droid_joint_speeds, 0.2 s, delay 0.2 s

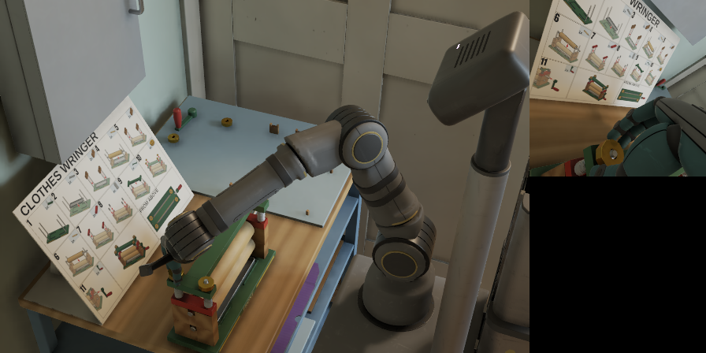R joints -4 18 42 101 -50 76 111, 441 183 188, 0 1 -100, 66 -75 -1, 31, tips 15 18 105, 18 60 106, 4 62 105. Torso joints 429. Base. Camera -86 1018 1249, 29 -70 -65, -93 -37 -1

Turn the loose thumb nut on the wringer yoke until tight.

[0.24, -0.35, -0.32, 0.31, 1.56, -1.15, -2.88, 0.53, 0.001, 0.007, 0.004, -0.005, -0.004, 0.000, 0.000, 0.000, 0.000, 0.000, 0.000, 0.000, 0.00]
